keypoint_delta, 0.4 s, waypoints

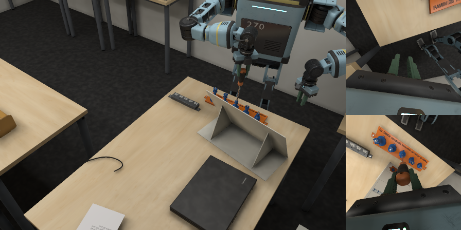R 357 899 1258, 1 100 -1, 99 -1 16, 31. L 674 1032 1195, 0 100 1, -39 -1 92, 21. Base. Camera 1898, 0 69 73, 100 0 0

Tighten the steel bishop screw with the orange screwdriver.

R501500503541500492459501511 L500501500500499500500500500 B500500500
